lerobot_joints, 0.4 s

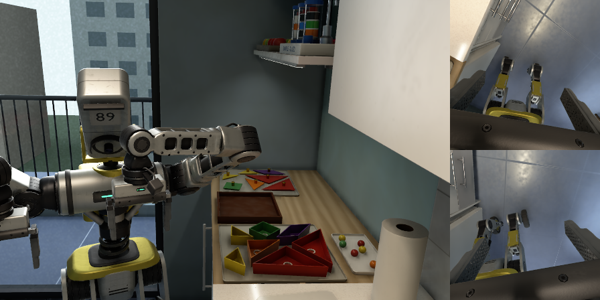R joints -9 130 29 124 -48 81 -136, 313 -255 234, 0 0 -100, 0 -100 0, 110. L joints 125 20 -89 100 -55 96 -98, 340 27 285, 0 0 -100, 0 -100 0, 110. Torso joints 420. Base. Camera 1123 -104 697, -88 38 -27, 39 92 2
{"right_j1.pos": -8.8, "right_j2.pos": 130.0, "right_j3.pos": 29.0, "right_j4.pos": 124.3, "right_j5.pos": -48.2, "right_j6.pos": 80.5, "right_j7.pos": -135.7, "right_grip.pos": 100, "left_j1.pos": 125.5, "left_j2.pos": 20.4, "left_j3.pos": -89.5, "left_j4.pos": 100.0, "left_j5.pos": -55.0, "left_j6.pos": 96.4, "left_j7.pos": -98.2, "left_grip.pos": 100, "t1.pos": 419.9, "forward.pos": 0.0, "left.pos": 0.0, "turn_left.pos": 0.0}

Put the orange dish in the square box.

{"right_j1.pos": -8.9, "right_j2.pos": 130.2, "right_j3.pos": 29.2, "right_j4.pos": 124.3, "right_j5.pos": -48.1, "right_j6.pos": 80.4, "right_j7.pos": -135.6, "right_grip.pos": 100, "left_j1.pos": 125.5, "left_j2.pos": 20.6, "left_j3.pos": -89.5, "left_j4.pos": 100.1, "left_j5.pos": -55.0, "left_j6.pos": 96.4, "left_j7.pos": -98.2, "left_grip.pos": 100, "t1.pos": 419.9, "forward.pos": 0.6, "left.pos": 0.0, "turn_left.pos": 11.1}
